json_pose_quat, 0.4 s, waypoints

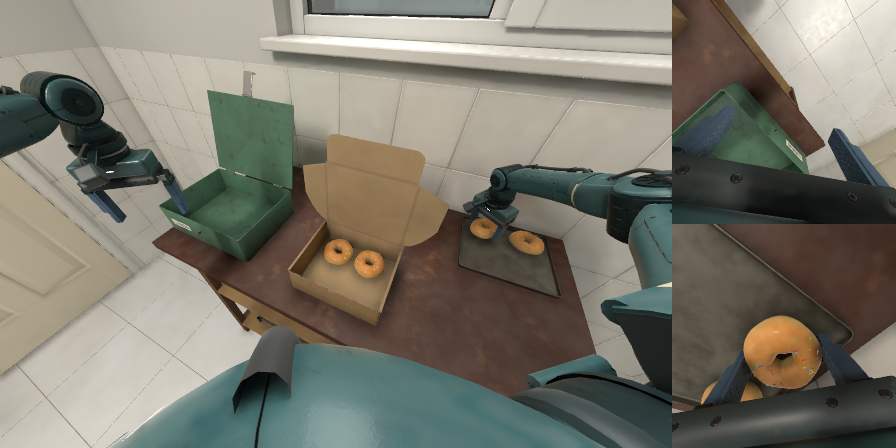R 496 -601 27, 3 -20 -98, 98 20 -1, 76. L 529 274 248, 0 0 -100, 0 100 0, 110. Base. Head -13 45. Camera 109 -18 554, 69 -16 -71, -22 -97 0
{"right": {"position": [0.496, -0.601, 0.027], "rotation": [0.077, 0.630, 0.769, -0.069], "gripper": 0.076}, "left": {"position": [0.529, 0.274, 0.248], "rotation": [0.000, 0.000, -1.000, 0.000], "gripper": 0.110}, "base": [0.000, 0.000, 0.000], "head": [-0.225, 0.784]}

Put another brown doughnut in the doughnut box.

{"right": {"position": [0.462, -0.568, 0.086], "rotation": [0.078, 0.630, 0.769, -0.069]}}
